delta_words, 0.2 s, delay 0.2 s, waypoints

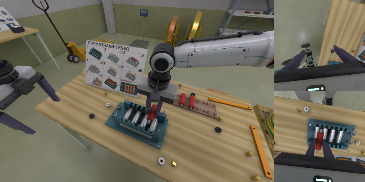R 70 395 257, 1 100 1, -92 0 40, 28. L -348 339 215, 0 100 0, 9 0 100, 128. Base. Camera 518, 0 72 70, 100 0 0

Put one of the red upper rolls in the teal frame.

R left 10 down 20 near 12 tipleft 1 close 28 L right 1 up 1 away 1 tipaway 0 B500500500
